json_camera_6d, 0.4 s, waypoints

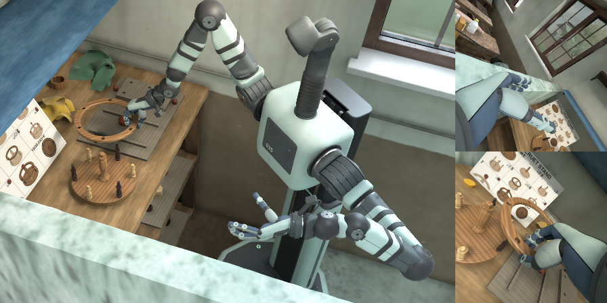R -318 -92 1967, -21 77 60, -96 -29 4, 17, tips 12 25 104, 19 54 105, 6 55 106, -8 36 46. L 40 145 1413, -79 -55 28, 62 -68 39, 81, tips 13 10 103, 18 -89 104, 3 -89 105, -11 -90 102. Base. Camera 1553, 9 -69 -72
{"right": {"position": [-0.318, -0.092, 1.967], "rotation": [-0.206, 0.563, -0.800, -0.956, -0.290, 0.041], "gripper": 0.017, "thumb": [0.012, 0.025, 0.104], "index": [0.019, 0.054, 0.105], "middle": [0.006, 0.055, 0.106], "ring": [-0.008, 0.036, 0.046]}, "left": {"position": [0.040, 0.145, 1.413], "rotation": [0.022, -0.482, -0.876, 0.617, -0.683, 0.392], "gripper": 0.081, "thumb": [0.013, 0.010, 0.103], "index": [0.018, -0.089, 0.104], "middle": [0.003, -0.089, 0.105], "ring": [-0.011, -0.090, 0.102]}, "base": [0.000, 0.000, 0.000]}

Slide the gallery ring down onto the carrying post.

{"right": {"position": [-0.316, -0.076, 1.931], "rotation": [0.087, 0.606, -0.791, -0.981, -0.087, -0.175], "gripper": 0.002, "thumb": [0.014, 0.043, 0.099], "index": [0.018, 0.044, 0.102], "middle": [0.005, 0.044, 0.102], "ring": [-0.008, 0.037, 0.046]}, "left": {"position": [0.041, 0.145, 1.413], "rotation": [0.023, -0.483, -0.875, 0.617, -0.683, 0.392], "gripper": 0.081, "thumb": [0.013, 0.010, 0.103], "index": [0.018, -0.089, 0.104], "middle": [0.003, -0.089, 0.105], "ring": [-0.011, -0.090, 0.102]}, "base": [0.000, 0.000, 0.000]}
